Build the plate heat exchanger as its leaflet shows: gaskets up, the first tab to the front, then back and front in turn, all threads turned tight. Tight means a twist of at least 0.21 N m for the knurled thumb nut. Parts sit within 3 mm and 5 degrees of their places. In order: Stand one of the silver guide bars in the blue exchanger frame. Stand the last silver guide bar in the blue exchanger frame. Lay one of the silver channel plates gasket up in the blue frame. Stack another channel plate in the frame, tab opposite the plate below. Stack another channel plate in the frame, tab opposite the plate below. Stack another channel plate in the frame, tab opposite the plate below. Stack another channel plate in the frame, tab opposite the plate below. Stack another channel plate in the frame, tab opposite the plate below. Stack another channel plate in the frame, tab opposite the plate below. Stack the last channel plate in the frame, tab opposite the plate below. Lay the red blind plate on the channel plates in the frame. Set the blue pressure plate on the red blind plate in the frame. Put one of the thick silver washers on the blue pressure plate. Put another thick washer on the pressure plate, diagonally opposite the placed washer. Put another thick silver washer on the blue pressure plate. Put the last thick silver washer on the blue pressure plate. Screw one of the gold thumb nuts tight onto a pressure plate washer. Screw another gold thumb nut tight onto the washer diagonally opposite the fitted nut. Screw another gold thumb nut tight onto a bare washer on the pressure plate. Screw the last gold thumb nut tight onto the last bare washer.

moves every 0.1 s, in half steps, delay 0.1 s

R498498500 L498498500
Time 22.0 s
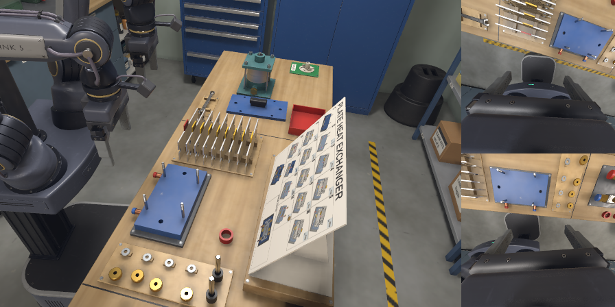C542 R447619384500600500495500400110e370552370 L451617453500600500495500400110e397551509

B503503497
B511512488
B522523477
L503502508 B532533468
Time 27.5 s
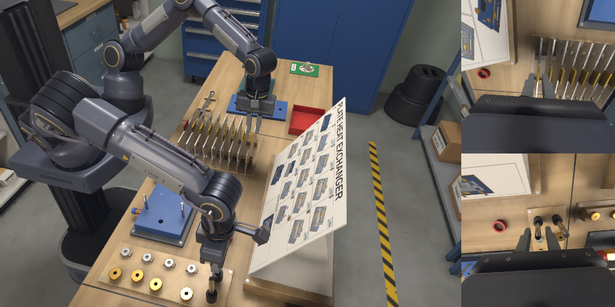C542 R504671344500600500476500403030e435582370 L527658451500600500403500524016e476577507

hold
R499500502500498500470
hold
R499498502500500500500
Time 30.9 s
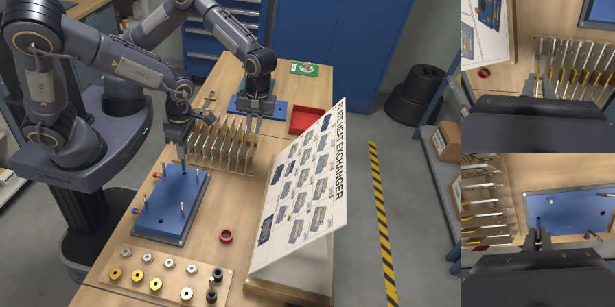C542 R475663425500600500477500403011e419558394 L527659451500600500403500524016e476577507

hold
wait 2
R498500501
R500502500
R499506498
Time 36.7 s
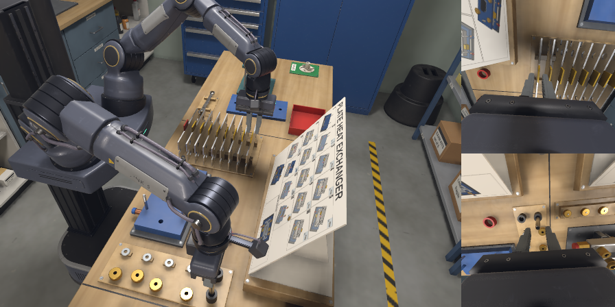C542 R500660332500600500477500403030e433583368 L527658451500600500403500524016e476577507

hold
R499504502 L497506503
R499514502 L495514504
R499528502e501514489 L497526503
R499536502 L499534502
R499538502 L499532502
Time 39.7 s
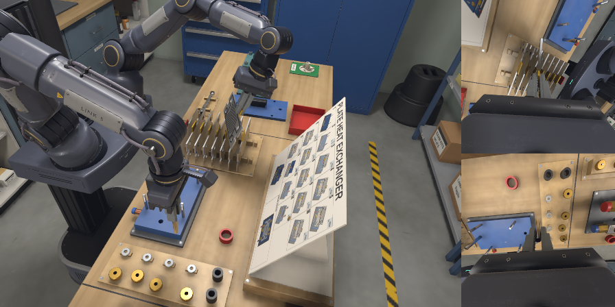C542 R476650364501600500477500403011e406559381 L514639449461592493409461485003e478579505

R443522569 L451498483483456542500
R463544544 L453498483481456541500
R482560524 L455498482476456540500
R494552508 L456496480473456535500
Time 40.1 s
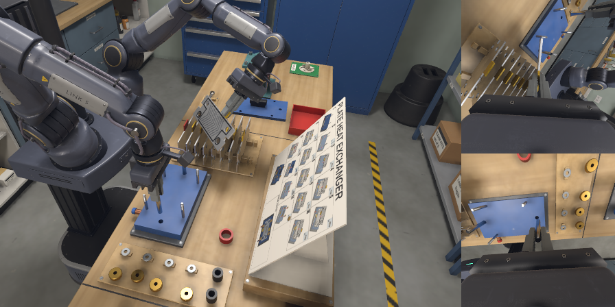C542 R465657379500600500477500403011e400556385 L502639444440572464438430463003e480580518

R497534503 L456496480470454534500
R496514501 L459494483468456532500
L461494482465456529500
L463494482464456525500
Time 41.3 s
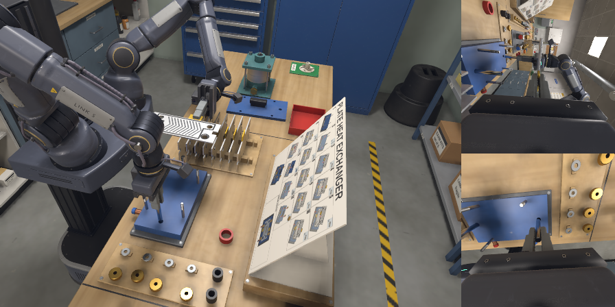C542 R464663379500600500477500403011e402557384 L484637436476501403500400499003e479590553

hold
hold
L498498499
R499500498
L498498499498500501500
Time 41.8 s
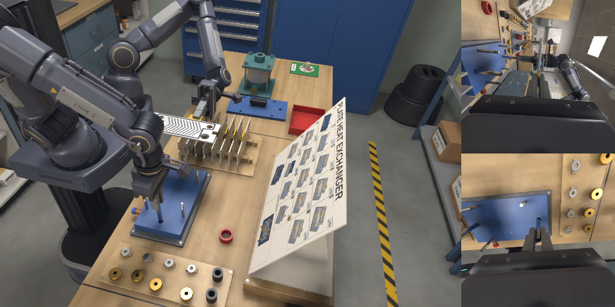C542 R464664379500600500477500403011e402557384 L484637435476501403500400499003e479591553

hold
hold
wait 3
R497502503
R497506503
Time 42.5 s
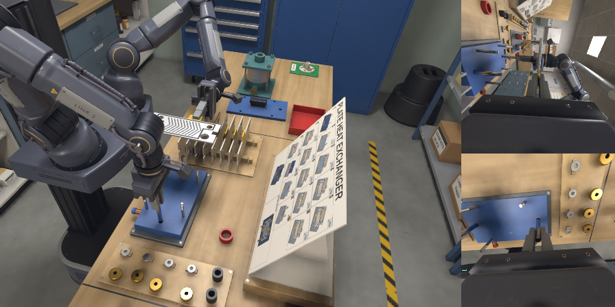C542 R464664379500600500477500403011e402557384 L484637435476500403500400500003e479591553

R498510501
R498510501
R498510501
R497510503
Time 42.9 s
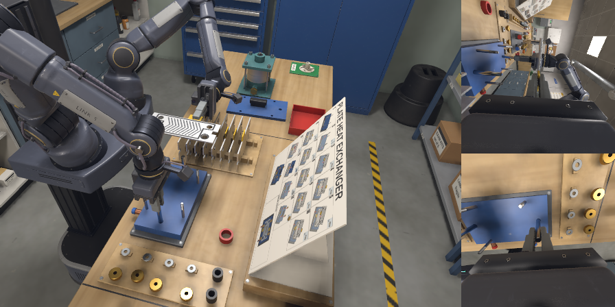C542 R464666379500600500477500403011e403557383 L484637435476500403500400500003e479591553

R496510501501500502500
R496510501
R496512501
R496512501
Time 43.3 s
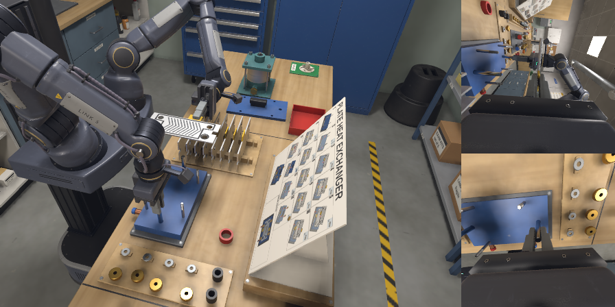C542 R464668379500600500477500403011e405558383 L484637435476500403500400500003e479591553

R496510501
R497510503
R497508503
hold
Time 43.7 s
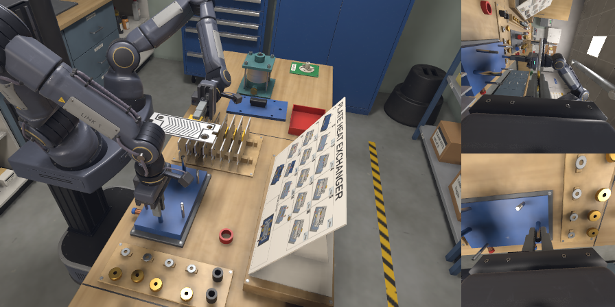C542 R464671379500600500477500403011e406559382 L484637435476500403500400500003e479591553

hold
R496502501501500502519
hold
hold
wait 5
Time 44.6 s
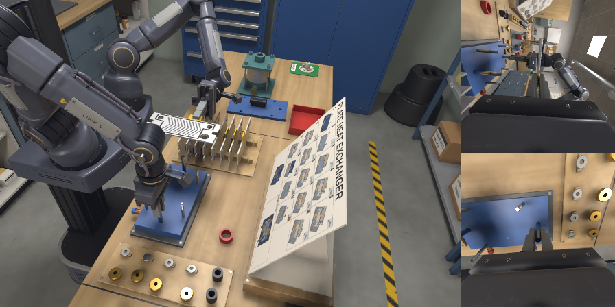C542 R464671379500600500477500403014e407559382 L484637435476500403500400500003e479591553

hold
hold
R501496502
R501480502
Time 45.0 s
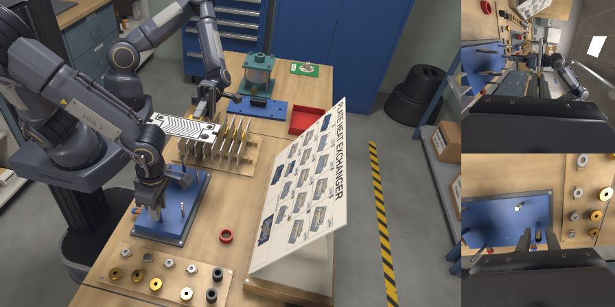C542 R464672379499600500477500403030e407559382 L484637435476500403500400500003e479591553

R498456501
R498422501
R498396501499500498540
R499382502499500498540
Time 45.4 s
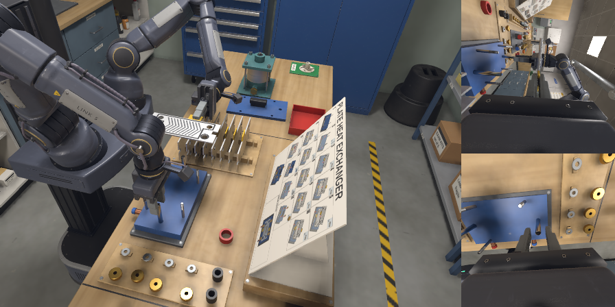C542 R464663379499600500477500403030e402557384 L484637435476500403500400500003e479591553

R500382506500500500540
R504394526501500502540
R506414550501500502540
R511444580500500500536
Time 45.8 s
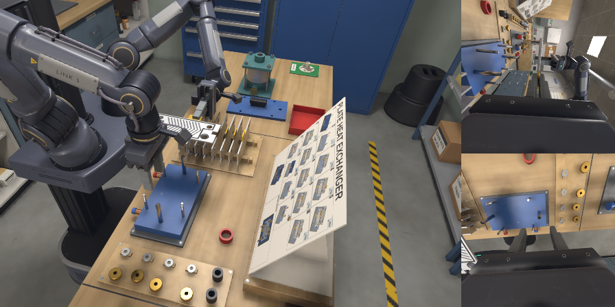C542 R465639382500600500477500403056e391553390 L484637435476500403500400500003e479591553

R514472604
R516492618
R517498620
R518500616
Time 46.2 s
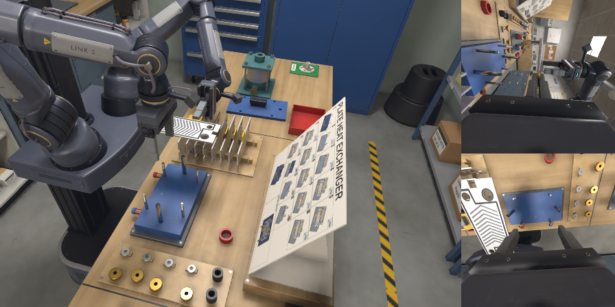C542 R468631402500600499477499403090e393553391 L484637435476500403500400500003e479591553

R515500608
R510498583e545508503
R506498555
R503500524
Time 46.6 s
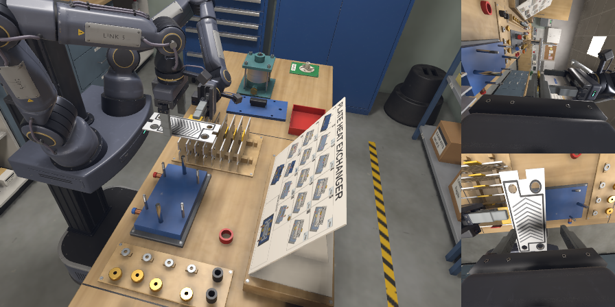C542 R472631424500600499477499403092e403554392 L484637435476500403500400500003e479591553

hold
R498500501
hold
hold
R498504499500502500500
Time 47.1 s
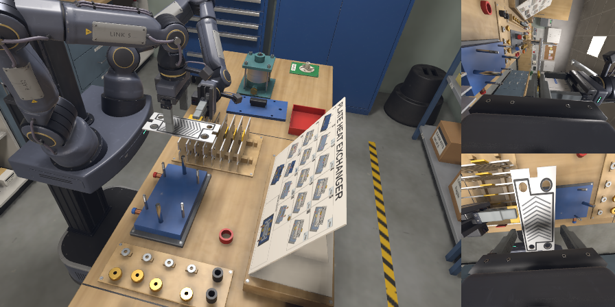C542 R473631427500600500477500403092e405554392 L484637435476500403500400500003e479591553

R498512499
R498522501
R498530501
R498526501
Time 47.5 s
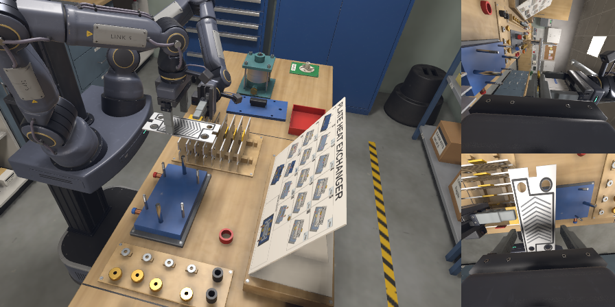C542 R473634427500600500476500403092e406554392 L484637435476500403500400500003e479591553

R496516501
R496506501
R498502499502502499460
R498500499502502499460
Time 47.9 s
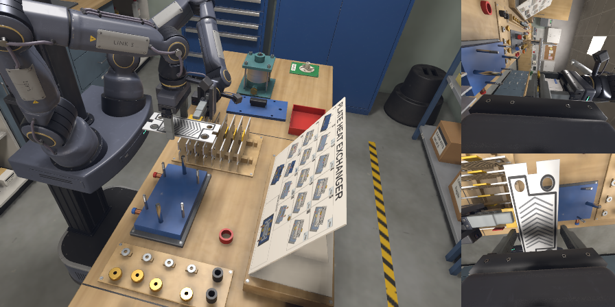C542 R473638427500600500476500403092e407555392 L484637435476500403500400500003e479591553

R498498501500500500460
hold
R498498501500500500460
R498498499500500500490
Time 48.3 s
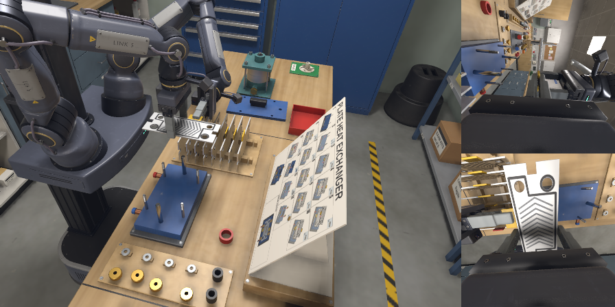C542 R473638427500600500475500403079e407555392 L484637435476500403500400500003e479591553

R498498499499500498490 L498500501500500500513
R498498501499500498490
R498498501500500500500
hold
hold
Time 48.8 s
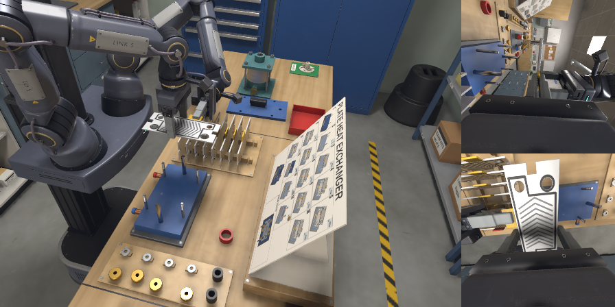C542 R473638427500600500475500403079e407555392 L484637435476500403500400500003e479591553

hold
hold
R498500499 L499498511
R497500497 L502498522
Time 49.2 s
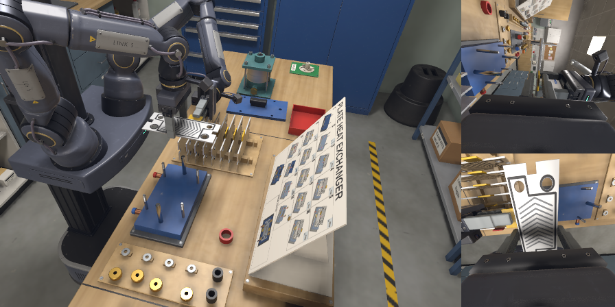C542 R473638427500600500475500403079e407555392 L484637436476500403500400500016e479591553

R497504488500498500500 L504500536502502499500
R496510478500494500500 L509500543506504498500
R495516468500478500500 L512506532515514495500
R495520462499460498500 L511512516524528491500
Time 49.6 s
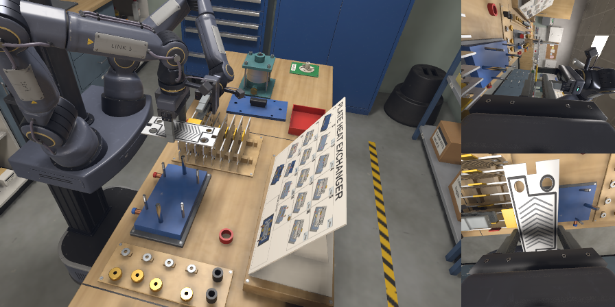C542 R472640423500600500482500402079e406555391 L486638444472505404499400495016e475586555

R493522456499446498500 L514518506533538486500
R493522456500438500500 L519522507540542482500
R493522456500434500500 L522524510541546477500
R493522456500434500500 L524526512541546475500
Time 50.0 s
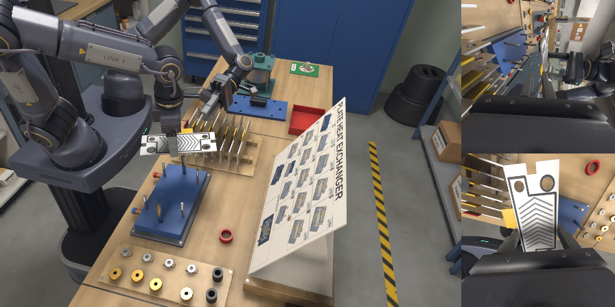C542 R471645415500600500519500402079e404555389 L490642445451530418484405474016e476581545

R491522457500434500500 L525526514538546472500
R493522456500434500500 L527524515534546467500
R494526458500434500500 L529522514529546464500
R494530460500434500500 L531522514527546463500
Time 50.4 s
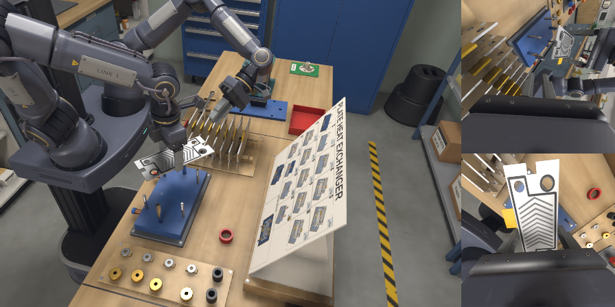C542 R470650405500600500563501422079e403556386 L496647448439561450453421462016e480581529

R495536468499436498500 L534522515526546461500
R495540476499436498500 L536522515521546458500
R495534489500444500500 L535522513517546458500
R497526497500452500500 L539520511514546454500
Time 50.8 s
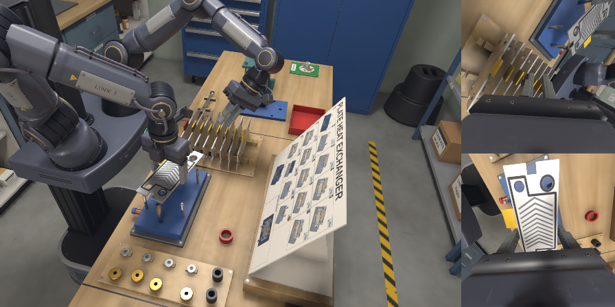C542 R469659399500600500591500460079e404558383 L504652451448583481421445472016e481581516

R499512502499470498500 L541518511511546453500
R498502501 L541516511507546454500
R498498501500498500500 L540516509502544456500
L540514507498542457500
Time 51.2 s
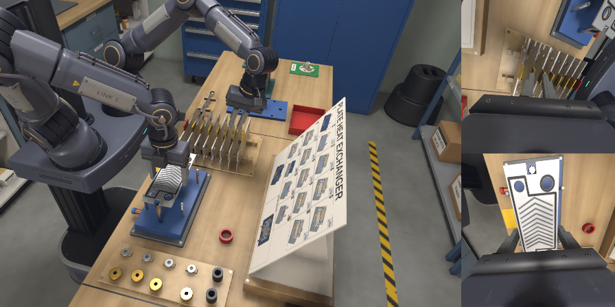C542 R469661399500600500597500477079e406559381 L513656453476597500403476500016e478578509

L530510504497534463500
L520504503496524474500
L511502501498514486500
hold
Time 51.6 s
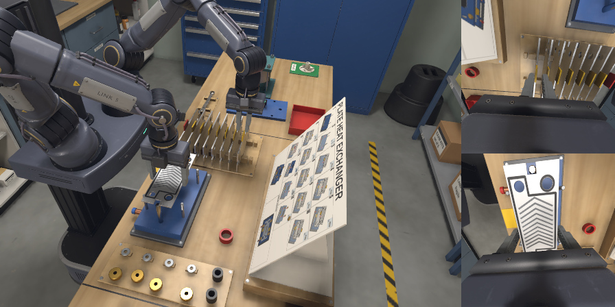C542 R469661399500600500597500477079e406559381 L519658453499600501403499523016e474574511

hold
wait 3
R499496502 L497498503
hold
L499498502
